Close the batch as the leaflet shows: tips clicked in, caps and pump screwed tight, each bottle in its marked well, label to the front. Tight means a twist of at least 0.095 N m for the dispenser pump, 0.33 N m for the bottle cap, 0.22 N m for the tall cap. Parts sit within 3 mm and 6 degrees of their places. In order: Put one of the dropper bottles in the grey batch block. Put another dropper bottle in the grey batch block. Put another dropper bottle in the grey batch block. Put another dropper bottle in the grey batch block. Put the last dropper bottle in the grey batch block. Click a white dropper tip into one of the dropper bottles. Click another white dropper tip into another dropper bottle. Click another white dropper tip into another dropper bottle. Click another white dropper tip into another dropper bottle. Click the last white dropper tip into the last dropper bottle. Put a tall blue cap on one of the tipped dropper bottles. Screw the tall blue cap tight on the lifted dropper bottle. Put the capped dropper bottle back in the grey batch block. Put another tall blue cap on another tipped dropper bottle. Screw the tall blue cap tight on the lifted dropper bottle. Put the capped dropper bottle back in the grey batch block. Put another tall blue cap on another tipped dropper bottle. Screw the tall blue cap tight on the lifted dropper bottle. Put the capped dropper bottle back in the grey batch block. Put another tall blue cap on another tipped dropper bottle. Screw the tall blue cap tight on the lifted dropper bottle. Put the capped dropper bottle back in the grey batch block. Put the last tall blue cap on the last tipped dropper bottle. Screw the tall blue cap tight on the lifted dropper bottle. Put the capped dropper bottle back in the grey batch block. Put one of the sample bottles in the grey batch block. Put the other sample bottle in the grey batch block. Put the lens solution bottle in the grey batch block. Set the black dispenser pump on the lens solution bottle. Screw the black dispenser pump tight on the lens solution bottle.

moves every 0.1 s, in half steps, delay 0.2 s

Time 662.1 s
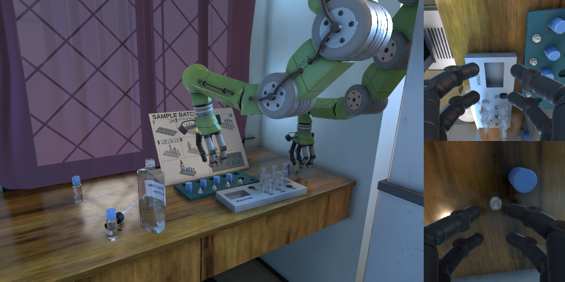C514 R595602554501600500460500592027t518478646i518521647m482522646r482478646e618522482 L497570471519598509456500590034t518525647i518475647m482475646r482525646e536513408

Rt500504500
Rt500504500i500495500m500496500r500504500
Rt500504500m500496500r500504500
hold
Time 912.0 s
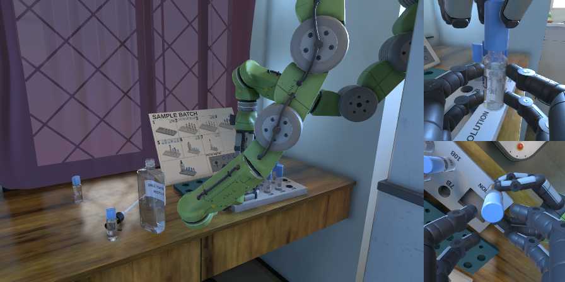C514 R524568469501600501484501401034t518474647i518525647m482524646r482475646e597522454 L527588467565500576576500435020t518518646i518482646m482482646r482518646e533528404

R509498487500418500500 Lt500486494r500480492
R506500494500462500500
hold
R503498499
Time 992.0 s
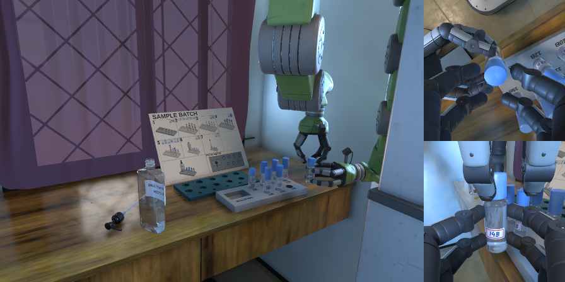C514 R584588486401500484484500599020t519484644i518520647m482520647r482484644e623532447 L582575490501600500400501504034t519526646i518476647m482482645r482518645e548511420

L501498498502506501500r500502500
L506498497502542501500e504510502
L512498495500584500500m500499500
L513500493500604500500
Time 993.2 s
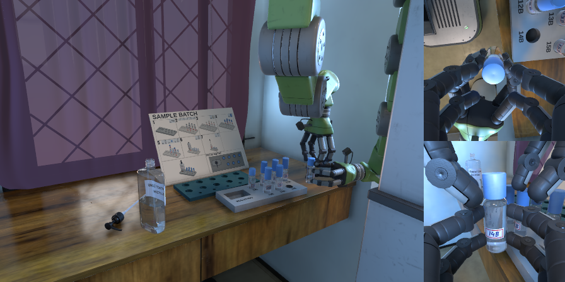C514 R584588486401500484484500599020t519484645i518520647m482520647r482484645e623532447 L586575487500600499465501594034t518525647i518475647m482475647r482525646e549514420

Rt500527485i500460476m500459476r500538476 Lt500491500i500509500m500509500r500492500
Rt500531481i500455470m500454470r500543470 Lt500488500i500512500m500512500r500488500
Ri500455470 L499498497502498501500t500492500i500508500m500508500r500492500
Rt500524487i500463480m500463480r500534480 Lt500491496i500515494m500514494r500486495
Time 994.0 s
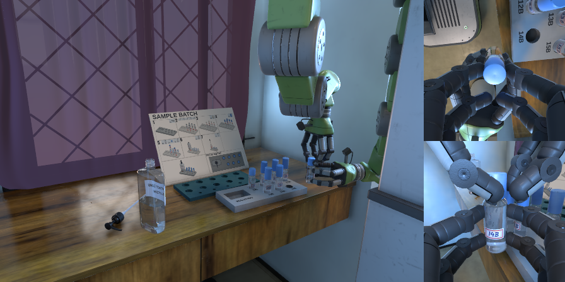C514 R584587486401500485485500599019t519484644i518519646m482519646r482484645e623532447 L586575487500600500464500593018t518517646i518483646m482494642r482506642e549514420

Rt500498500i500502499m500501499r500498499 Lt500468480m500530478r500469478
Rt500495500i500506499m500505499r500494500 Lt500469481
Rt500491501i500507500m500508500r500490501
hold
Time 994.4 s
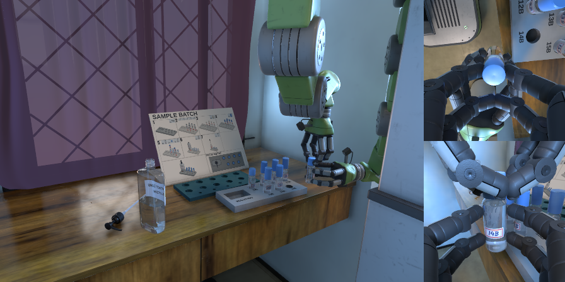C514 R584587486401500484484500599025t519481645i518522647m482522647r482481645e623532447 L586575487500600500464500593016t518515645i518483646m482496640r482505641e549514420

Rt500495501m500504500
Rt500498501m500501500
hold
hold
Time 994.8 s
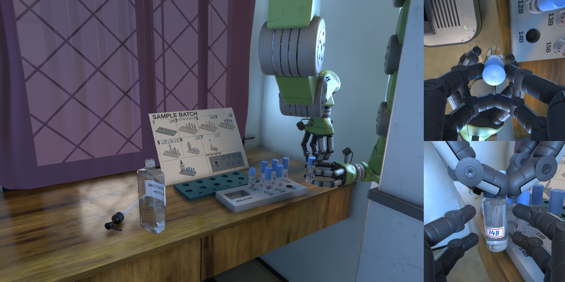C514 R584588486401500484484500599040t519472646i518528647m482529647r482472646e623532447 L586574487500600500464500593016t518515645i518483646m482496640r482505641e549514420

L481498494
L460498494500504500500
L449500502500526500500
L451500515500552500500
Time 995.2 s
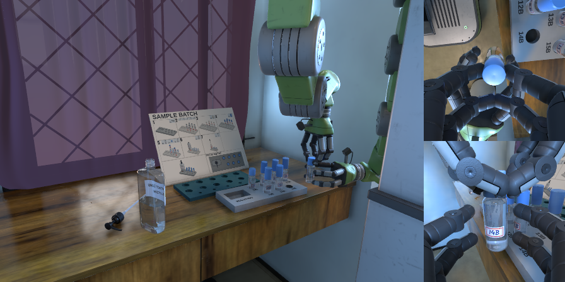C514 R584588486401500484484500599041t519471646i518529647m482529646r482472646e623532447 L585574487500600500464500593016t518515645i518483646m482496640r482505641e548515419

L463500530501576503500
L479500543501590503500
L487510545501596503500
L489524537501592503500
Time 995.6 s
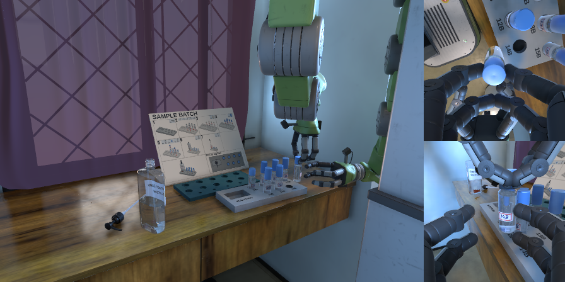C514 R583587485401500484484500599041t519471646i518529647m482529646r482472646e623532447 L575575490500600500496500600016t518515645i518483646m482496640r482505641e545516419

L491536520501570503500
L494536506502544501500
L497524496502522501500
L499508497
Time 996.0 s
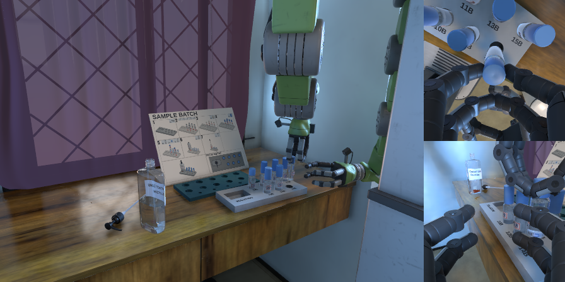C514 R584588486401500485485500599041t519471646i518529647m482529646r482472646e623532446 L573579499498600500555501583016t518515645i518483646m482496640r482505641e546516426

hold
hold
hold
hold
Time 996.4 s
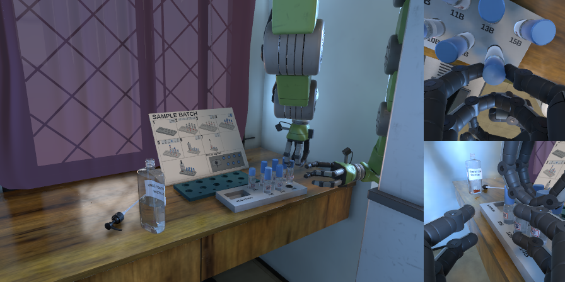C514 R584587486401500484484500599041t519471646i518529647m482529646r482472646e623532446 L573583499498600501563501578016t518515645i518483646m482496640r482505641e546517426

hold
L499512497
L499524497498500499500
L499530497
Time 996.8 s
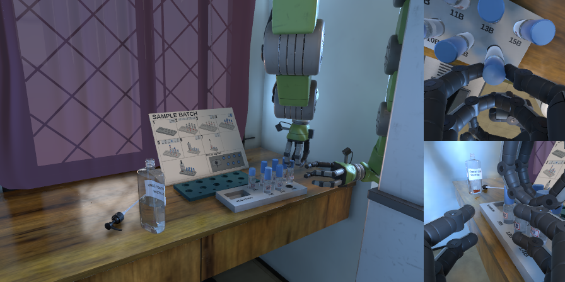C514 R584588486401500484484500599041t519471646i518529647m482529646r482472646e623532447 L573583499498600501563501578016t518515645i518483646m482496640r482505641e546517426

L501526498
L499516497
hold
L499498497
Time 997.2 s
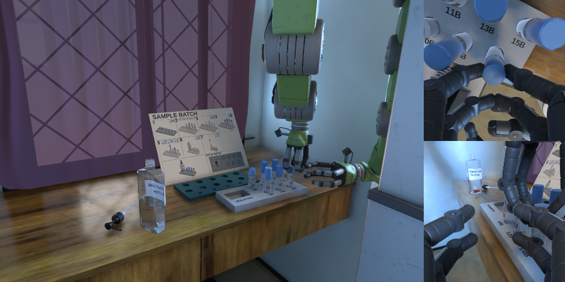C514 R584588486401500484484500599041t519471646i518529647m482529646r482472646e623532447 L573588499498600499563502578016t518515645i518483646m482496640r482505641e547517427

hold
hold
hold
hold
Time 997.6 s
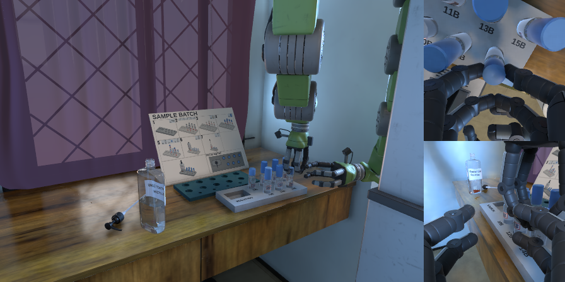C514 R584588486401500484484500599041t519471646i518529647m482529646r482472646e623532446 L573589499498600500563501578016t518515645i518483646m482496640r482505641e547518427

hold
hold
hold
R505510487520492493500 Lt500480490i500531483m500520488r500480488
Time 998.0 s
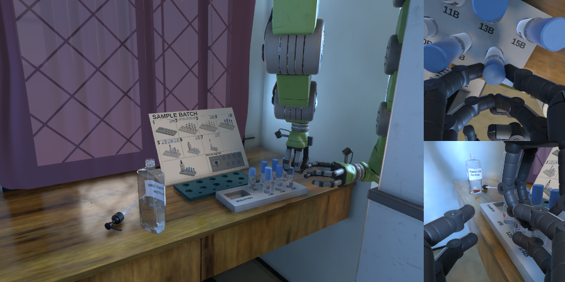C514 R584588486401500484484500599041t519471646i518529647m482529646r482472646e623532447 L573589499498600500563501578016t518515645i518483646m482496640r482505641e547518427

R509522475541482483500 Lt500496499i500506499m500504499r500496499
R513528468561472476500 Lt500501500i500499500m500499500r500501500
R513526464574468472500 Lt500501500i500499500r500501500
R511514472583470472500 Lt500501499i500499499m500499499r500501499
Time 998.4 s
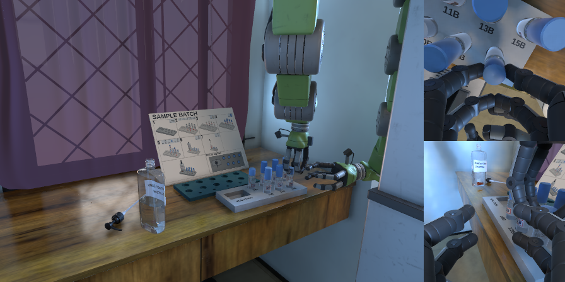C514 R585590483402508479479488597041t519471646i518529647m482529646r482472646e622532445 L573589499498600500563501578017t518516646i518483646m482495641r482506641e547518427

R507498483585474473500 L499496497t500499499i500502499m500501499r500499499
R510480507586472476500 L499482497t500504500i500497500m500496501r500504501
R520466527583470477500 L496466498500498500500t500512501i500490500m500484504r500515503
R530452546580464478500 L490448497500486500500t500520501i500482500m500476505r500523504
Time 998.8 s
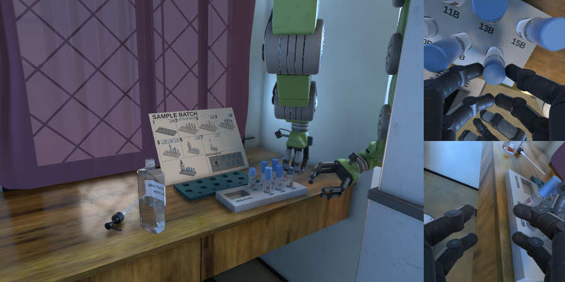C514 R587594478412541474454445570041t519471646i518529647m482529646r482472646e617532432 L573589499498600500563501578022t518518645i518481646m482493641r482508642e547518427

R538442555578458474500 L479440493500472500500t500520501i500481500m500472504r500527504
R545434563573452471500 L450446484500454500500t500512500m500479502r500521502
R551430566567450468500 L418460476499438502500m500487501
R555430571563446464500 L395470471499428502500r500506500
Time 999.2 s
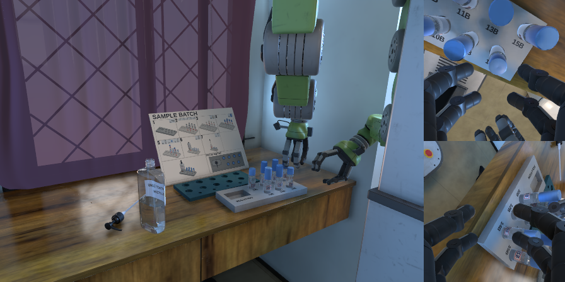C514 R594586487427567485431429515041t519471646i518529647m482529646r482472646e614531424 L571579498498600500555501583054t518536647i518466646m482473646r482528646e546516426

R558436570559442459500 L387474469500424500500m500497500
R561452572553440453500e510502524 L386476468500424500500e464506465
R560468569545442450500e513498539 L386476468497424501500
R554486559535452453500e509500530 L387476466497424501500
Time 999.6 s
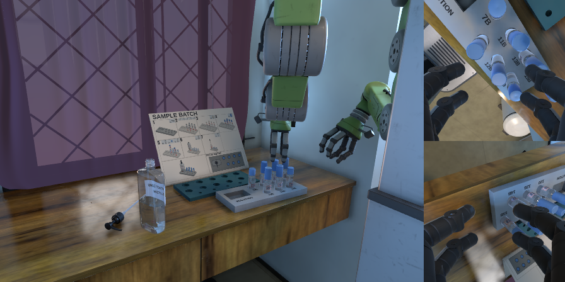C514 R606573502451587498422455457041t519471646i518529647m482529646r482472646e617531430 L552572493499600500510500600066t518541646i518459646m482460647r482540646e538517418

R541498545525462459500e504504518 L388476464499422502500
R523502524513478475500e502502505 L389474461498422504500
Re500502500 L391474454499424502500
L392474448499424502500
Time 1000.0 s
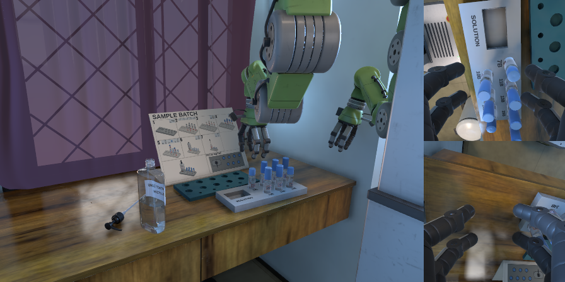C514 R618569516480597510436495423041t519471646i518529647m482529646r482471646e619531436 L528567486500600499456501590066t518541646i518459646m482459646r482540646e532517411

R500500496 L394476443499424502500
L398474440499424502500
L401474435499422502500
L405476432499422502500
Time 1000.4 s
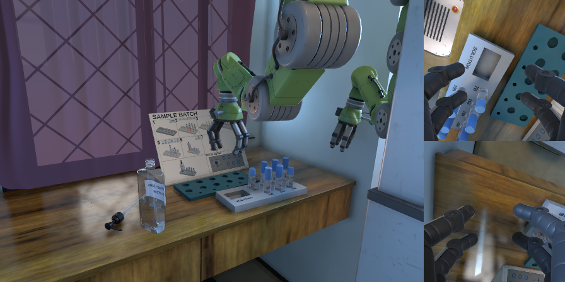C514 R619569517484598512439499421041t519471646i518529647m482529646r482471646e619531437 L506562476500600499416501554066t518541646i518459646m482459646r482540646e528514405

L407476427499424502500
L409474424499424502500
L410474422499424502500
L410476422499424502500
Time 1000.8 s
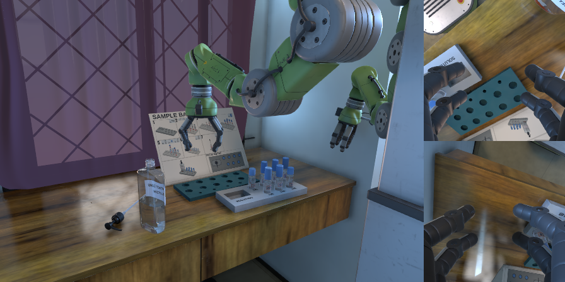C514 R619569517484598512438499421041t519471646i518529647m482529646r482471646e619531437 L486557463501600499400501502066t518541646i518459646m482459646r482540646e527510400

L412478423499424502500
L416482425499426502500
L423490431499432502500e477494501
L448510454499448502500
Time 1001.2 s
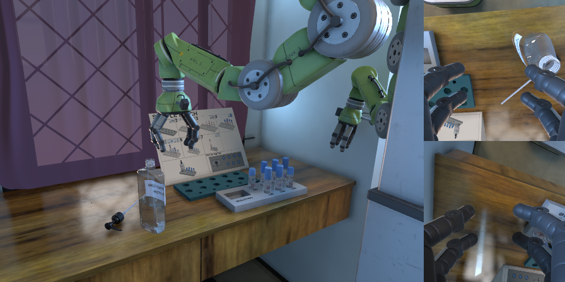C514 R619569517484598512438499421041t519471646i518529647m482529646r482471646e619531437 L468552447501600500414501450066t518541646i518459646m482459646r482540646e524506398

L474528477498466504500
L491524491498482504500
hold
hold
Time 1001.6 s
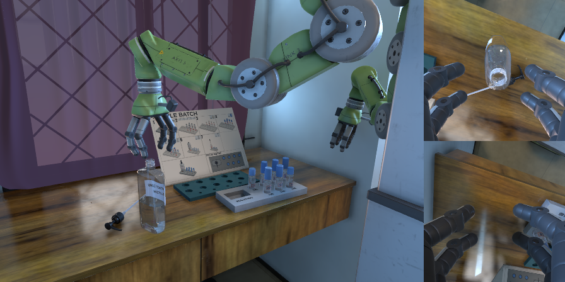C514 R619569517484598512438499421041t519471646i518529647m482529646r482471646e619532437 L457553437501600500439501421066t518541646i518459646m482459646r482541646e521506398

hold
L501500498
hold
hold
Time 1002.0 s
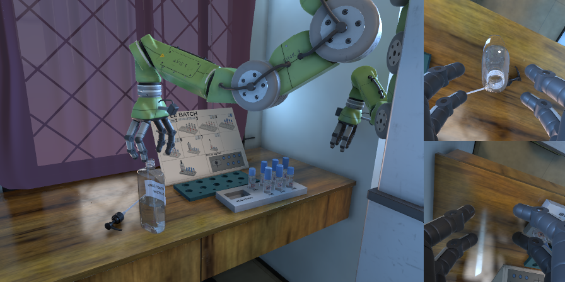C514 R619569517484598512438499421041t519471646i518529647m482529646r482471646e619532437 L457554437500600500441500419066t518541646i518459646m482459646r482541646e521507398

R501500498
hold
hold
hold
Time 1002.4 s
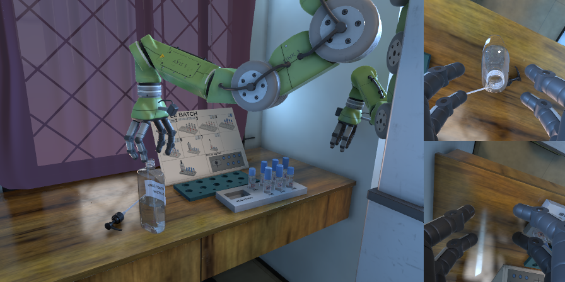C514 R619569517484598512438499421041t519471646i518529647m482529646r482471646e619532437 L456555437500600499441499419066t518541646i518459646m482459646r482541646e521507398

L496524498
L493548501
L494560499500502500500
L496556498
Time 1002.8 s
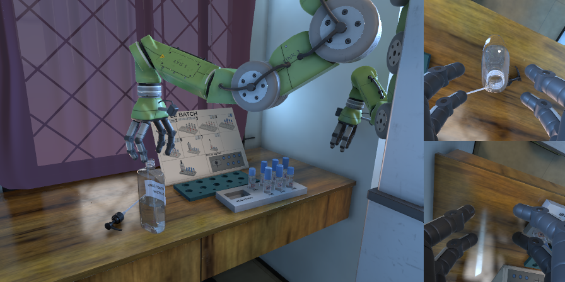C514 R619569517484598512438499421041t519471646i518529647m482529646r482471646e619532437 L456556437500600500441500419066t518541646i518459646m482459646r482541646e521508398

L501552498
L501544498502500501500t500497500i500503500m500503500r500497500
L502528496t500492500i500508500m500508500r500492500
Lt500488500i500512500m500512500r500488500
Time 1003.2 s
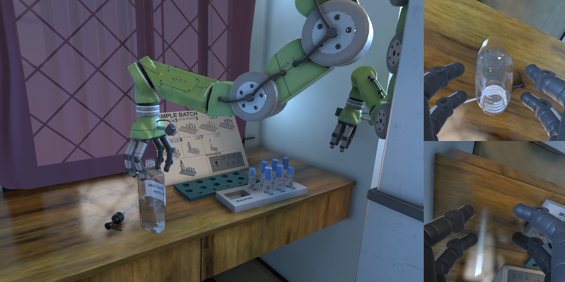C514 R619569517484598512438499421041t519471646i518529647m482529646r482471646e619532437 L455568437500600499440500420066t518541646i518459646m482459646r482541646e520513398

Lt500488500i500512500m500512500r500488500
Lt500488500i500512500m500512500r500488500
Lt500499500i500501500m500501500r500499500
Lt500493498i500512497m500513497r500488497
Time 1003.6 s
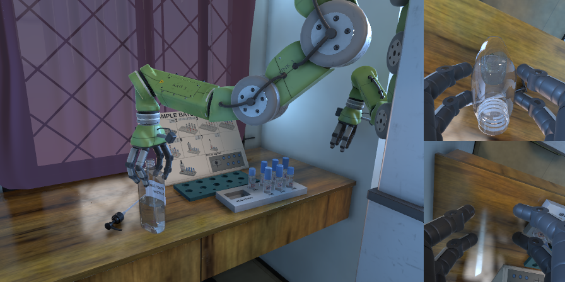C514 R619569517484598512438499421041t519471646i518529647m482529646r482471646e619532437 L455572437500600500440500420045t518530646i518469646m482469647r482531646e521514397

Lt500484494i500525491m500526491r500476491
L501496498t500478491i500532487m500534486r500468487
L504482502500504500500t500479492m500532487
L511468506500512500500
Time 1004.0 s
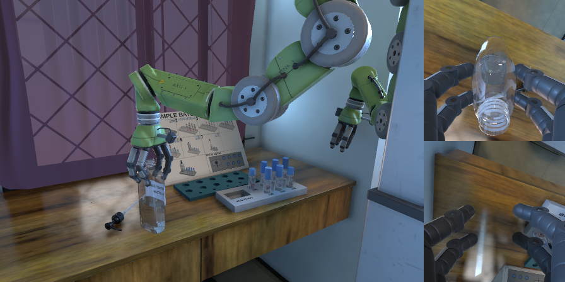C514 R619569517484598512438499421041t519471646i518529647m482529646r482471646e619532437 L455572437500600500440500420040t518527646i518472646m482471647r482528646e521514397

L532468520500530500500
L558474536500548500500
R503500499 L577478551500564500500
L588482559500574500500
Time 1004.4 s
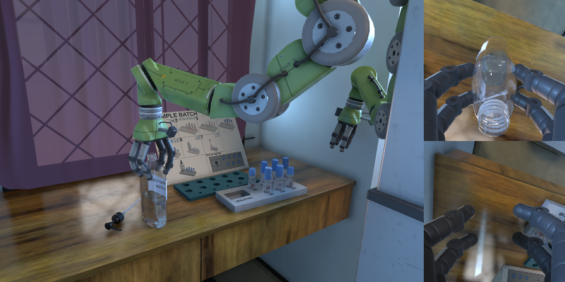C514 R619569517484598512438499421041t519471646i518529647m482529646r482471646e619532437 L458568439500600500432500426038t518527646i518473646m482472646r482528646e522513397

L592484561501578498500
L592482561501578498500
L592482561501576498500
L594484562501576498500
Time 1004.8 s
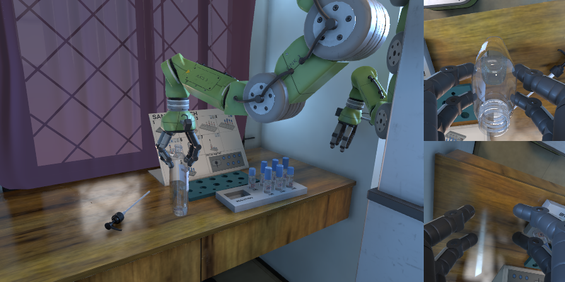C514 R619569517484598512438499421041t519471646i518529647m482529646r482471646e619532437 L475564451499600500405499468038t518527646i518472646m482472646r482528646e528513396

Re500498500 L592484561501578498500e502506517
L591482563501578498500
L591482563501578498500
L592484561499576497500
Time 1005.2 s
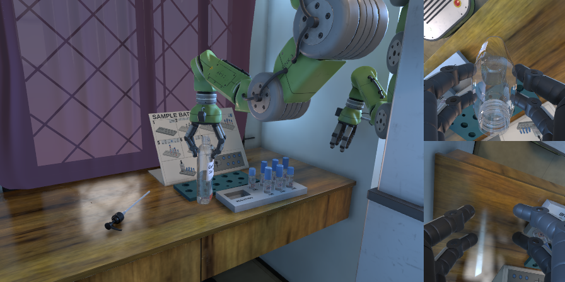C514 R619569517484598512438499421041t519471646i518529647m482529646r482471646e619531437 L494561464499600500403499523038t518527646i518473646m482472646r482528646e529513397

L588490557499574497500
L579498552501568498500
L553514533501552498500
L525528516501534498500
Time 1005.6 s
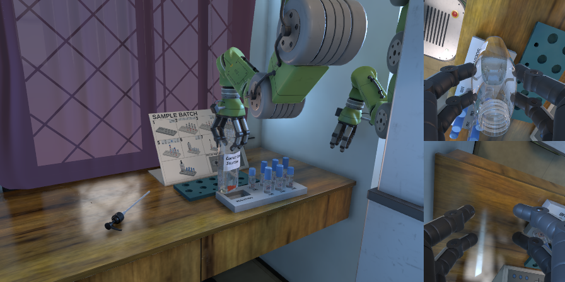C514 R619569517484598512438499421041t519471646i518529647m482529646r482471646e619531437 L513559477499600499429500571038t518527646i518473646m482472646r482528646e530513404

L507522504501516498500
L500506500503506499500
hold
hold
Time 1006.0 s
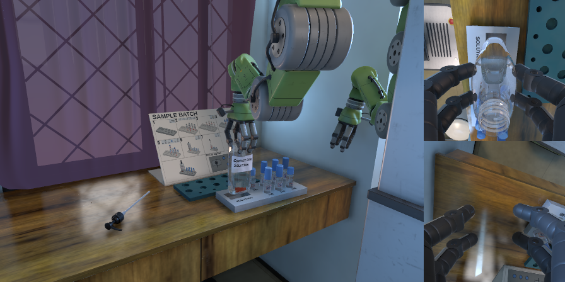C514 R619570517484598512438499421041t519471646i518529647m482529646r482471646e619531437 L520563482499600499451501587038t518527646i518473646m482472646r482528646e530515408

Re498488495 L497506496502498501500e500496496
L494514494501496503500
L496520495
L497522496
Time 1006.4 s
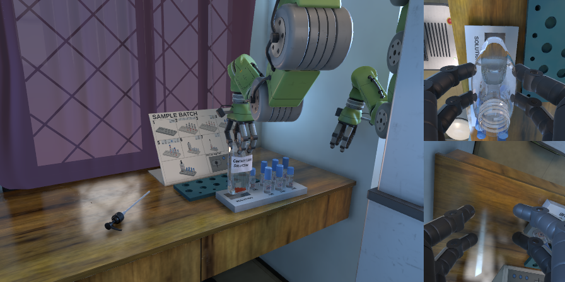C514 R619570517484598512438499421041t519471646i518529647m482529646r482471646e619531437 L520564482499600500452500588038t518527646i518473646m482472646r482528646e530515407

L499518497
L499516497
L501508498
hold
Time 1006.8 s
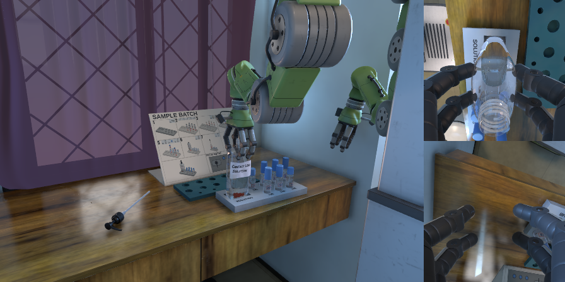C514 R619570517484598512438499421041t519471646i518529647m482529646r482471646e619530436 L519569482498600500451499587038t518527646i518473646m482472646r482528646e530516406

hold
hold
L501502498t500485495i500523492m500524492r500476492
Lt500495499i500508498m500509498r500492498
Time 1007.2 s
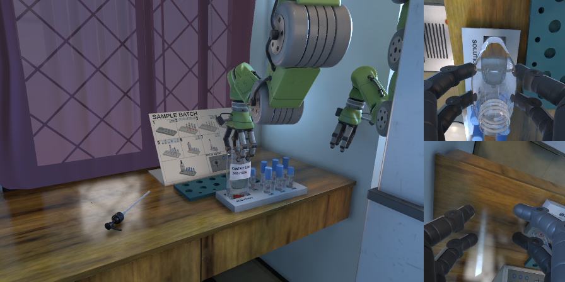C514 R619569517484598512438499421041t519471646i518529647m482529646r482471646e619530436 L519570482498600500451499587038t518527646i518473646m482472646r482528646e530516406

Lt500501500i500499500m500499500r500501500
Lt500501500i500499500m500499500r500501500
Lt500501500i500498500m500498500r500501500
Lt500502500i500498500m500498500r500502500
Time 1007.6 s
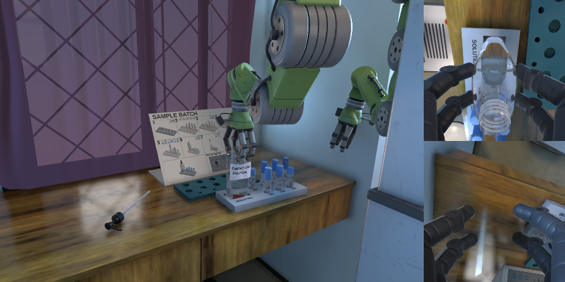C514 R619569517484598512438499421041t519471646i518529647m482529646r482471646e619530436 L519570482498600500451499587041t519528646i518472646m482471646r482529646e530516406

Lt500506500i500495500m500495500r500505500
Lt500513500i500489500m500490500r500511500
Lt500512500
Lt500506500r500506500
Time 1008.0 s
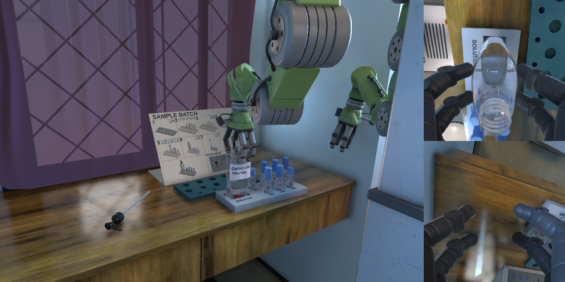C514 R619570517484598512438499421041t519471646i518529647m482529646r482471646e619530436 L519570482498600500451499587047t519531646i518469646m482468646r482532646e530517406

hold
hold
L499500497
Li500500501
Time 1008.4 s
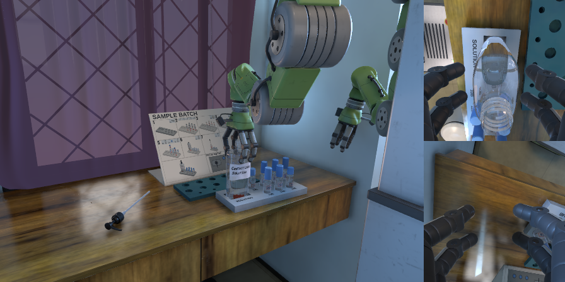C514 R619569517484598512438499421041t519471646i518529647m482529646r482471646e619530436 L519570482498600500451499587066t519542646i518459646m482460646r482540646e530517406

hold
hold
L499496497t500497500i500503500m500503500r500497500
L499482497t500492501i500508500m500505501r500495501
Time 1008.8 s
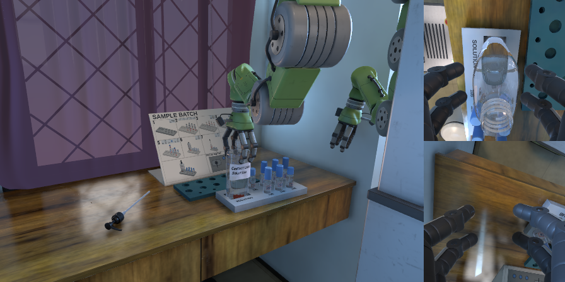C514 R619570517484598512438499421041t519471646i518529647m482529646r482471646e619530436 L519570482498600500451499587067t519541646i518459647m482459646r482540646e530517406

L501466498t500495501i500505500
L501452498t500495500i500505500m500505500r500495500
L499446497t500496500i500505500m500505500r500495500
L499442497t500496499i500505499m500505499r500495499
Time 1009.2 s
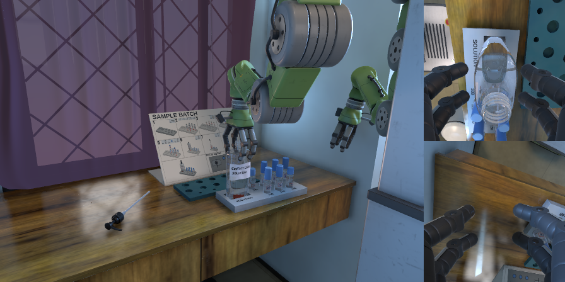C514 R619569517484598512438499421041t519471646i518529647m482529646r482471646e619530436 L519567482498600500451499587056t519535647i518464647m482463647r482537647e530515406

L497444496t500485497i500521495m500521495r500479495
L486450492500494500500t500498500i500503500m500504500r500497500
L469464486500490500500t500502501i500497501m500498501r500502501
L443496476498484499500i500491502r500509502
